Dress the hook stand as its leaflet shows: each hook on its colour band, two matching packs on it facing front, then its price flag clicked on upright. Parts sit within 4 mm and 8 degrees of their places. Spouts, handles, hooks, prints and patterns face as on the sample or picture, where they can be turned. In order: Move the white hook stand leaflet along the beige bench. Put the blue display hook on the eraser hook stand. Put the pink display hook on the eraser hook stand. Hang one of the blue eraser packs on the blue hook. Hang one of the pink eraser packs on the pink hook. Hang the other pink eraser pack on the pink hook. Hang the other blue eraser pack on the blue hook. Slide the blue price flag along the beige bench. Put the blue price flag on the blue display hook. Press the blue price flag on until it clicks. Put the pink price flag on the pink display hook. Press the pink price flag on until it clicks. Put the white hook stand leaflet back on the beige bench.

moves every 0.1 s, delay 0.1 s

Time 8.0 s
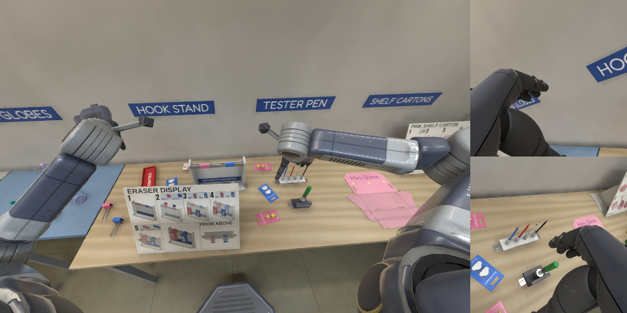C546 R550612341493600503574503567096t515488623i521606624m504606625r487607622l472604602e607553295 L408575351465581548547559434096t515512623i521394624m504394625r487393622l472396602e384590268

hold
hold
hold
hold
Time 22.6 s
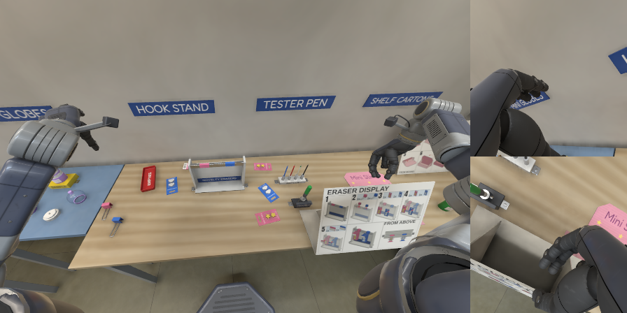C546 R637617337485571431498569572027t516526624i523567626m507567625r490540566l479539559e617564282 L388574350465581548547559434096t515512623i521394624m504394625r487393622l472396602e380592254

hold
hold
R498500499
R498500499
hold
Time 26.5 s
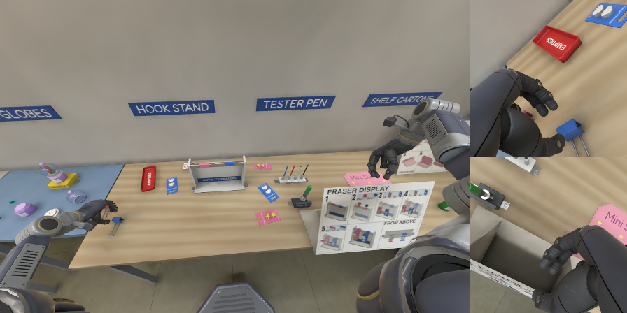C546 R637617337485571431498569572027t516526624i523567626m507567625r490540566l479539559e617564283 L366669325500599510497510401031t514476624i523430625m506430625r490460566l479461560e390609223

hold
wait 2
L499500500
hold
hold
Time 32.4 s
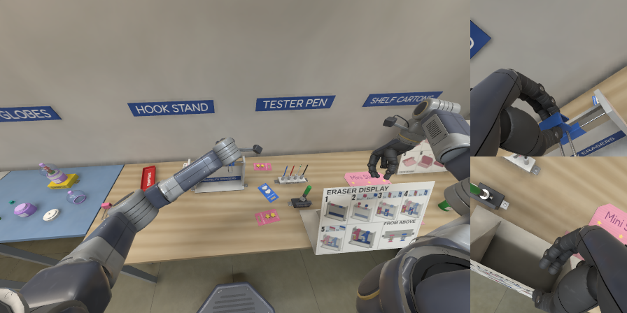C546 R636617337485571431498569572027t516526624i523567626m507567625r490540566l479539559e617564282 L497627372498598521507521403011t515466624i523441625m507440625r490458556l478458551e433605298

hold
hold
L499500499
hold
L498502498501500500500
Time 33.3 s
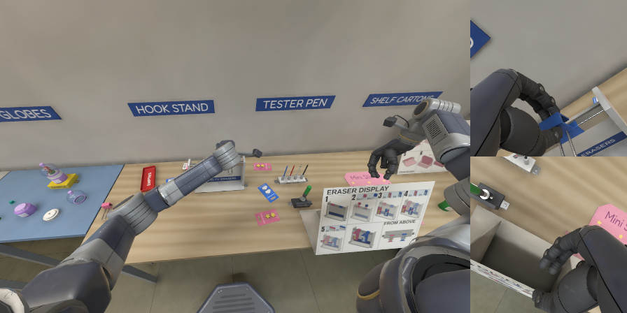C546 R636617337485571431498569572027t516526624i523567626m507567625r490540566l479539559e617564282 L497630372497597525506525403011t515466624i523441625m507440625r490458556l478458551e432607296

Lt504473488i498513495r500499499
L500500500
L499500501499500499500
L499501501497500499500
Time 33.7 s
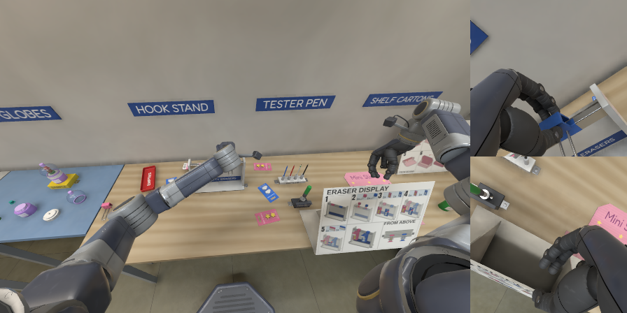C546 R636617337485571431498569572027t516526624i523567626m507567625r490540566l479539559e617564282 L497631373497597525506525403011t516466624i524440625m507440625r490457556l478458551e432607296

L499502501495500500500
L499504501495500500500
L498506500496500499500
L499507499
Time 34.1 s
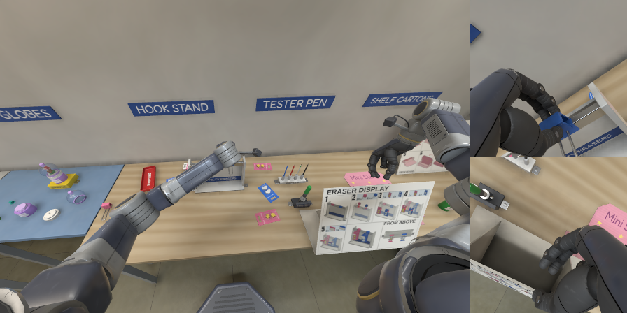C546 R636617337485571431498569572027t516526624i523567626m507567625r490540566l479539559e617564282 L497633373498598519506519402011t516466624i524440625m507440625r490457556l478458551e434606297

L499507498
L499507498
L499507498t503474489m498514493
L499505498
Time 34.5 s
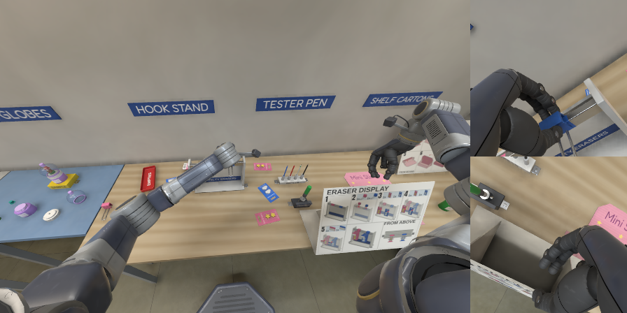C546 R636617337485571431498569572027t516526624i523567626m507567625r490540566l479539559e617564282 L497635373499599517506517402011t516466624i524440625m507440625r490457556l478458551e434607297

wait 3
Lt502480493i498511496m499511495
L499499498t501493498i499504499m500504498
Lt500501500i500499500m500499500
Lt500502500i500498500m500498500
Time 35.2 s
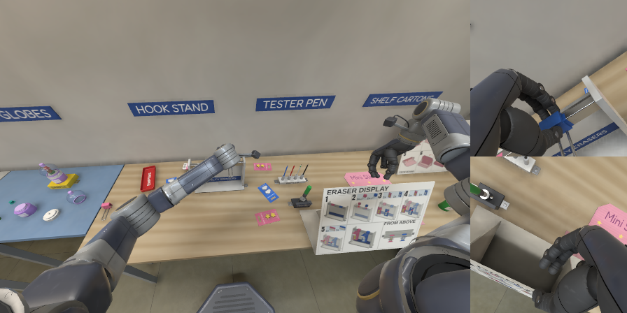C546 R636617336485571431498569572027t516526624i523567626m507567625r490540566l479539559e617564282 L497637373498599517506517402013t516466624i524438626m507438626r490457556l478458551e434607296

Lt500503500i500497500m500497500
Lt500504500i500497500m500497500
Lt500506500i500494499m500494499r500502504l500501502
Li500496500m500496500l501502505
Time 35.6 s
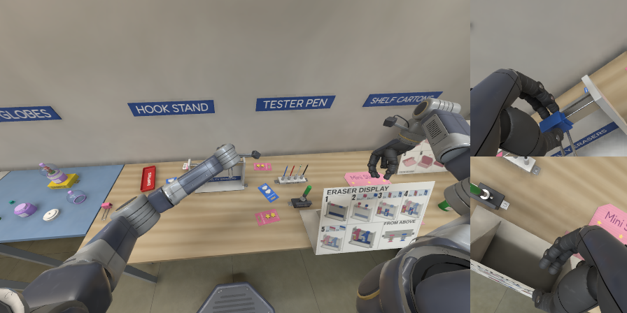C546 R636617337485571431498569572027t516526624i523567626m507567625r490540566l479539559e617564282 L497637373498599517506517402021t516471624i524434625m507434626r490457556l478459552e434608296

Lt499504501r500502507l500501504
Ll500501502
L498499499r500500504l500500502
Lr500500502
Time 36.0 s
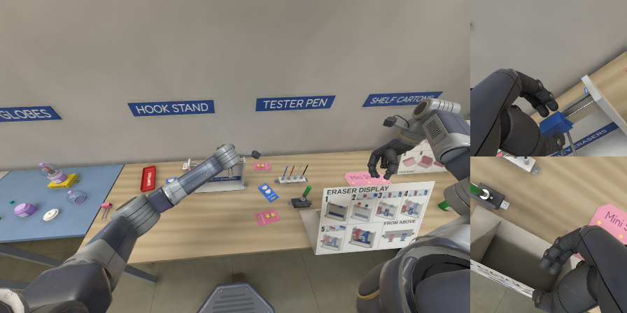C546 R636617337485571431498569572027t516526624i523567626m507567625r490540566l479539559e617564282 L497637373498599517506517402028t515475625i524432626m507432626r490459563l478460556e434608296

Lr500500502l500500503
Lr500500502
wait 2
R502491503503501499500 L499496498
R505481507507502498500 L499492498l501501501
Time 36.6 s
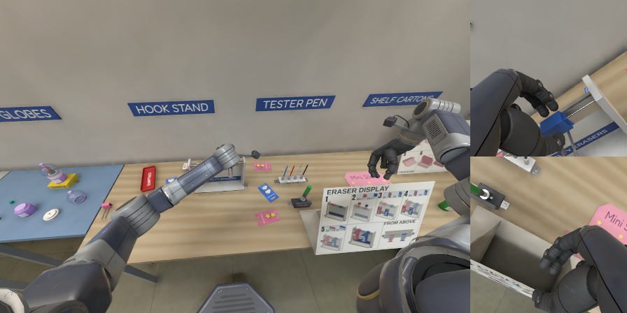C546 R637617337485572432498569573026t516526624i523567626m507567625r490540566l479539559e617563282 L497637373498599517506517402028t515475625i524432626m507432626r490459566l478460559e434607296

R509473507511503497500e504485490 L499486498
R513468505513503496500 L499482498e500490507
R516464503515504495500 L499478497e500486508
R517463502516504495500 L497476497
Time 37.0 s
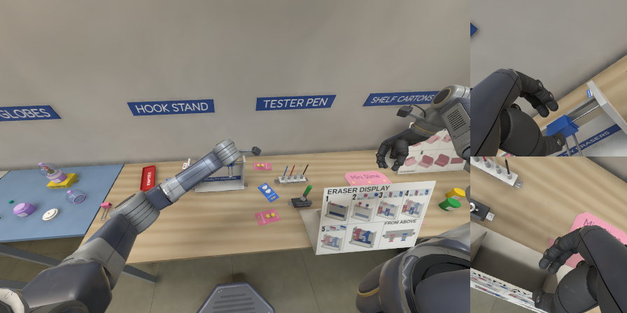C546 R642605341487583446505555583026t516526624i523567626m507567625r490540566l479539559e620556275 L497630373498599517506517402028t515475625i524432626m507432626r490459566l479461560e433604298

R517463501516504496500 L489481493
R516462501516504496500 L479486490500501500500
R516463500516503495500 L466494487
R515465500516503495500 L456499485500501499500
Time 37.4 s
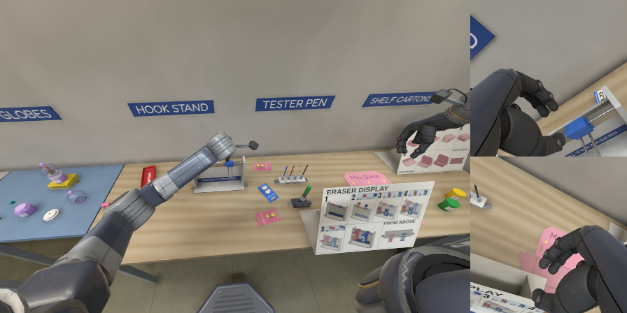C546 R650590343491594468513533593026t516526624i523567626m507567625r490540566l479539559e623551265 L490623370498599517505517402028t515475625i524432626m507432626r490459566l479461560e426605296

R515465499516503496500 L450502484e466514474
R514467499517502496500 L448503485499501499500e466512471
R514469499517502496500 L448502485e470512468
R513471499516502496500 L448502485e474511466
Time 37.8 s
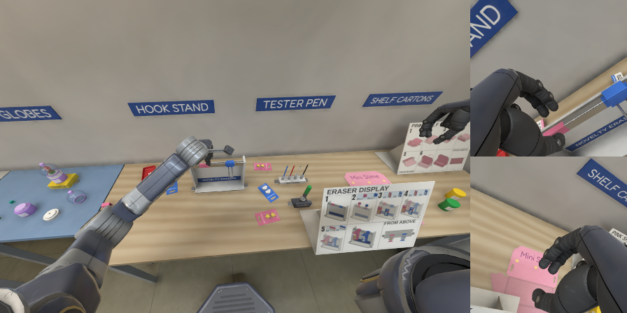C546 R658575344497600493518508598026t516526624i523567626m507567625r490540566l479539559e625550256 L469624364500599516504516401028t515475625i524432626m507432626r490459566l479461560e412611283

R510475498515502496500 L448502485e476510466
R507479498513502496500 L448501485500499501500e479508466
R505484498510501497500 L452500485e484506469
R503489498508501499500 L457501485e488505472
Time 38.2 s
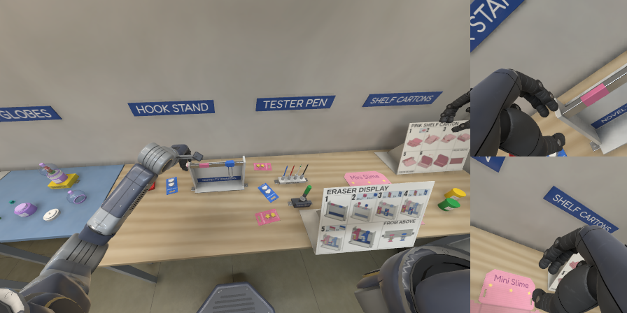C546 R662565345503599514521486597026t516526624i523567626m507567625r490540566l479539559e626551250 L446625358499599517505517402028t515475625i524432626m507432626r490459566l479461560e402615268

R502495498 L466501488500499501500
R500498499501500500500 L476500491
L487500494
hold
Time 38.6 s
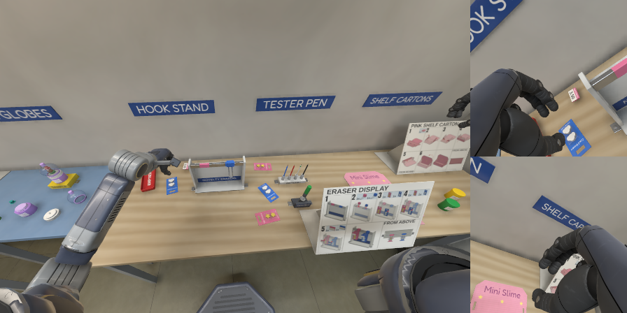C546 R663563345504598519522481596026t516526624i523567626m507567625r490540566l479539559e626552249 L433625354499599517505517402028t515475625i524432626m507432626r490459566l479461560e400617260

L499500499
hold
hold
hold
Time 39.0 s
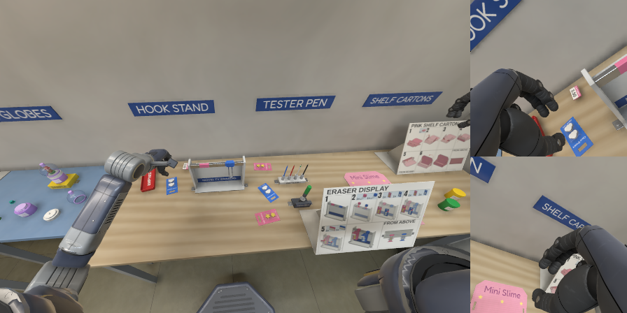C546 R663563345504598519522481596026t516526624i523567626m507567625r490540566l479539559e626552249 L433625354498599517506517402028t515475625i524432626m507432626r490459566l479461560e400617260

hold
R498498498
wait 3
R499501499 L499501499
R499505499e500505500 L499506499e499505501
R499511499e500511500 L499512499e499512501
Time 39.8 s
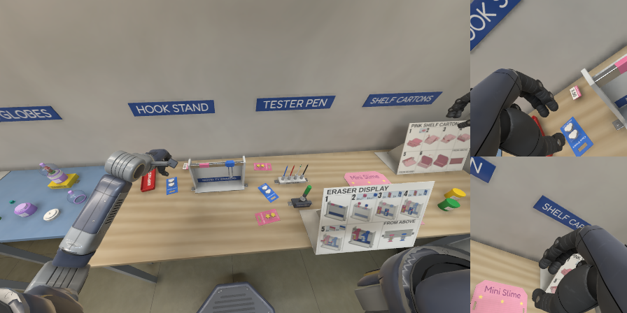C546 R663563345504598519522481596026t516526624i523567626m507567625r490540566l479539559e626552248 L433625354498599517506517402028t515475625i524432626m507432626r490459566l479461560e400617260

R499517499e500518500 L499518499e499517501
R499522499e500522499 L499523499e501521499
R499524498e501524499 L499525499e502523499
R499522498e500523500 L500523498e501522500
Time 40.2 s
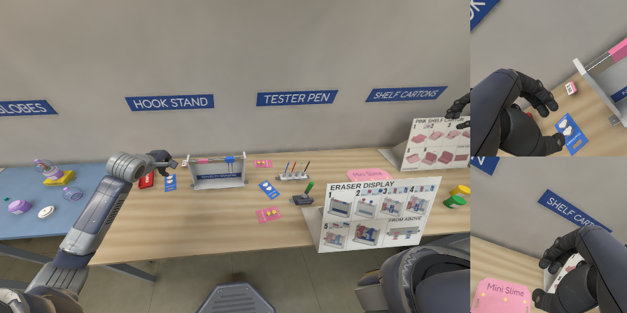C546 R663565345504598519522481596026t516526624i523567626m507567625r490540566l479539559e626552248 L433627354498599517506517402028t515475625i524432626m507432626r490459566l479461560e400618259

R498519499e500521501 L499520498e500521501
R498518499e500520501 L499519499e500520502
R498518499e500520501 L499520499e500520502
R499520499e500522500 L499521499e500521501
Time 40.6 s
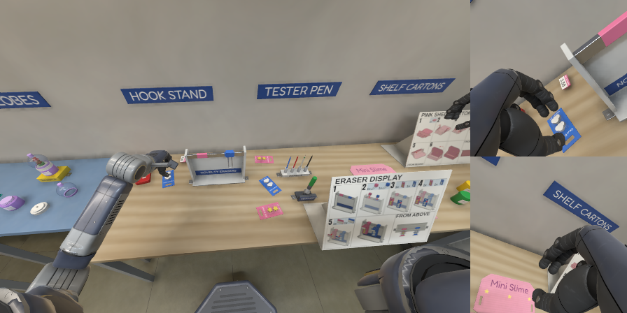C546 R663564345504598519522481596026t516526624i523567626m507567625r490540566l479539559e626552248 L433627354498599517506517402028t515475625i524432626m507432626r490459566l479461560e400618259

R499520498e500521501 L499520499e500520501
R499520498e500521500 L499520499e500520501
R499519499e500521501 L499520499e500520501
R499519499e500520501 L499520498e500520501
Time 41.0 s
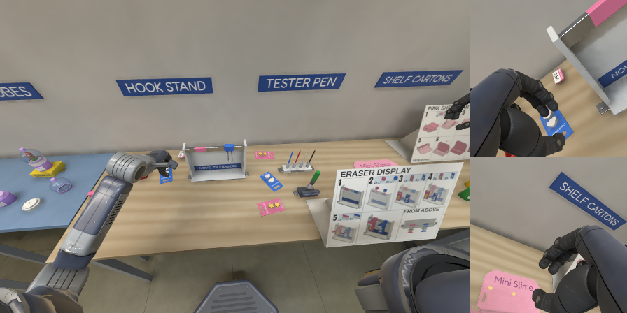C546 R663565345504598519522481596026t516526624i523567626m507567625r490540566l479539559e626551248 L433627354498599517506517402028t515475625i524432626m507432626r490459566l479461560e400616259

R499519499e500520501 L500520499e500520501
R499516498e500519501 L500517499e499518503
R499511498e499515502 L499512499e498515504
R499504499
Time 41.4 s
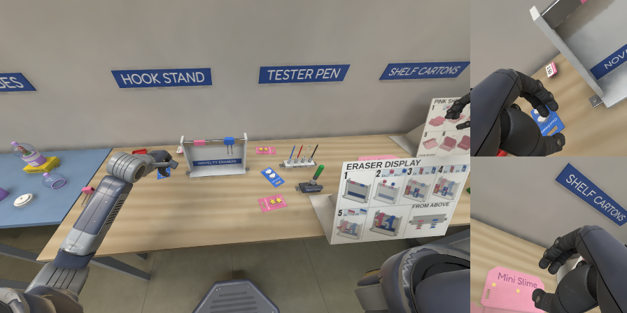C546 R663564345504598519522481596026t516526624i523567626m507567625r490540566l479539559e626551248 L433626354498599517506517402028t515475625i524432626m507432626r490459566l479461560e400616260

hold
hold
hold
L499501499
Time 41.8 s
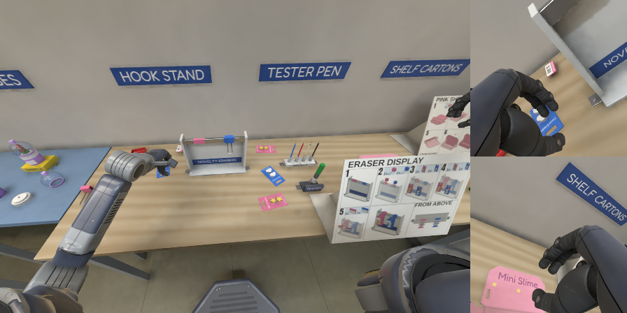C546 R663563345504598519521481596026t516526624i523567626m507567625r490540566l479539559e626551248 L433625354498599517505517402028t515475625i524432626m507432626r490459566l479461560e400617260

Lt500501500i500499500m500499500
L489500498t500502500i500498500m500498500
L477499496
L465500494500499501500
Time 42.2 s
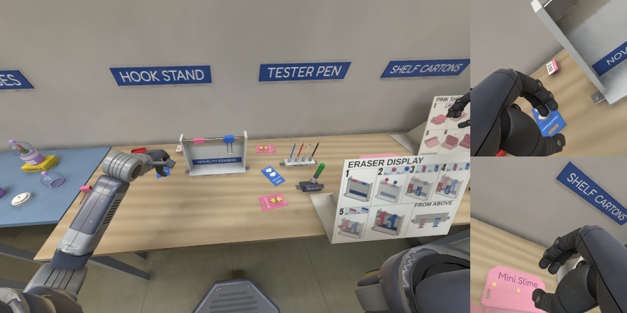C546 R663563345503598519522481596026t516526624i523567626m507567625r490540566l479539559e626552248 L428625353498599517506517402031t515476625i524430626m507430626r490459566l479461560e399617258

L456502492501499503500
L451503491501499505500e491499477
L449503490501498505500e491498478
L447504490501498506500e494498480
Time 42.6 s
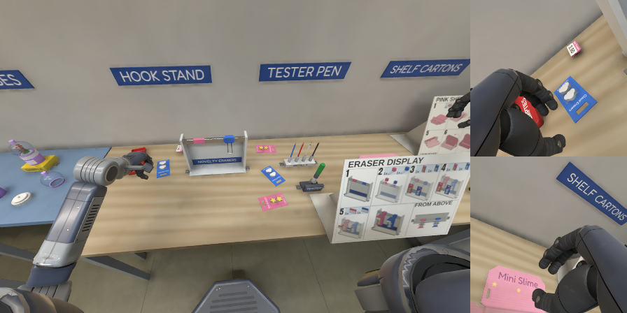C546 R663563345504598519522481596026t516526624i523567626m507567625r490540566l479539559e626551249 L408626350492598518507518402032t515477625i524430626m507430626r490459566l479461560e396617249

L447504491501498506500e495497482
L448503491500497506500e493495486
L448502491499497507500e492493489
L448501493499497507500e490490493
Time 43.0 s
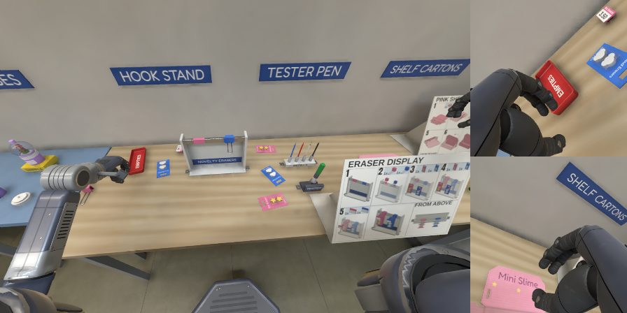C546 R663563345504598519522481596026t516526624i523567626m507567625r490540566l479539559e626551249 L384627347482597517508519402032t515477625i524430626m507430626r490459566l479461560e393615242

L447499494498497506500
L447498495497497506500
L448497496496497506500
L452500498495497506500
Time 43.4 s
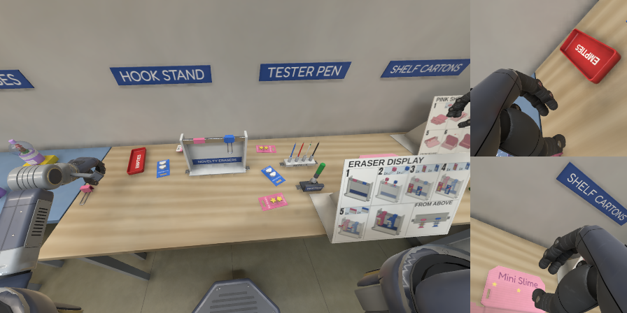C546 R663563345504598519522481596026t516526624i523567626m507567625r490540566l479539559e626551249 L363627346473596513511516402032t515477625i524430626m507430626r490459566l479461560e389610241

L457503500496498506500e489484508
L468509500497498505500e493489506
L480515500497499503500
L491512500498499502500
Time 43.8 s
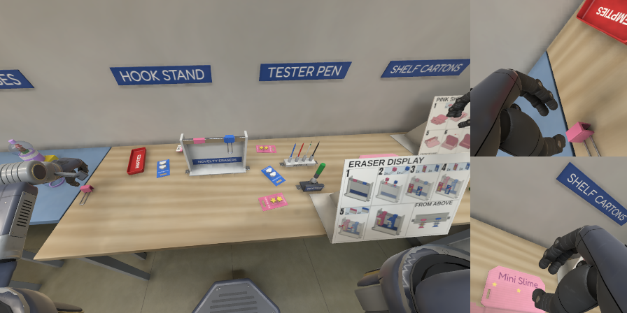C546 R663563345504598519521481596026t516526624i523567626m507567625r490540566l479539559e626551249 L347630345466594506513511401032t515477625i524430626m507430626r490459566l479461560e385604244

hold
hold
hold
hold
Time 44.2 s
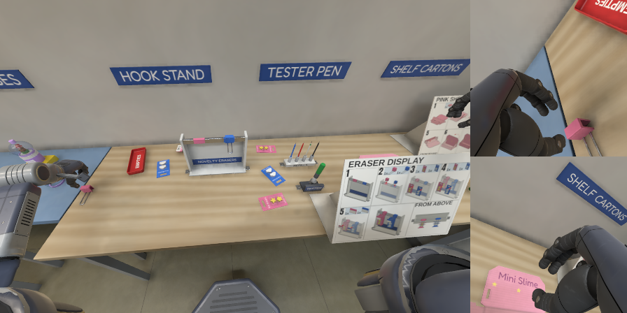C546 R663563345504598519522481596026t516526624i523567626m507567625r490540566l479539559e626551249 L345632346465593504514510401032t515477625i524430626m507430626r490459566l479461560e385604245

hold
L500500499
hold
L500500499
hold
L500500499
hold
L500503499
L499512498500501500500
L497519498
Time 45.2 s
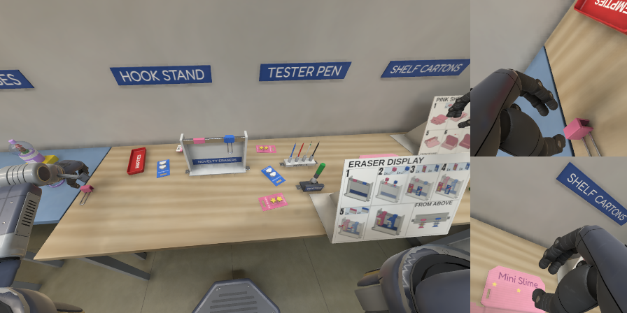C546 R663563345504598519522481596026t516526624i523567626m507567625r490540566l479539559e626551249 L345632346465593504514510401032t515477625i524430626m507430626r490459566l479461560e385604245

L497521498
L497518499
L497515499
L498511500t500493500i500506500m500506500
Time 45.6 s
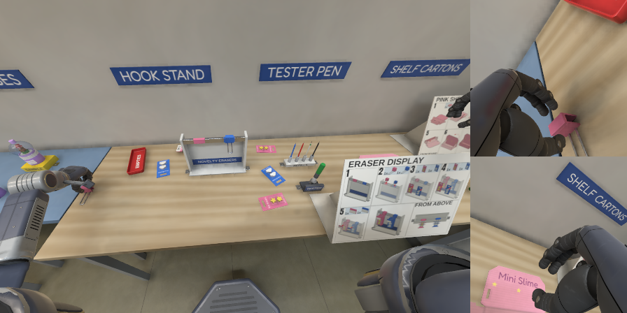C546 R663563345504598519522481596026t516526624i523567626m507567625r490540566l479539559e626551249 L344642345465594505513510401032t515477625i524430626m507430626r490459566l479461560e388608244

L499507499
L499503499t500493500i500507500m500506500
Lt500494500i500507500m500506500
L500500499t500494500i500506500m500506500
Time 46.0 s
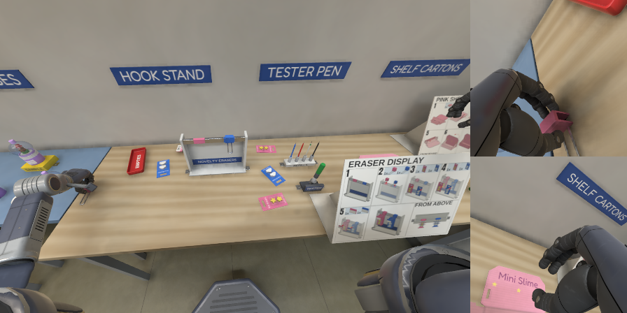C546 R663563345504598519522481596026t516526624i523567626m507567625r490540566l479539559e626551249 L343644345465593505513510401020t515470625i524436626m507435626r490459566l479461560e388609245

Lt500494499i500507499m500506499
Li499503499m499503499
Lt502484494i498507497m499507496r500500498l500499498
Lt503474489i498512495m499511494r500500497l500500497
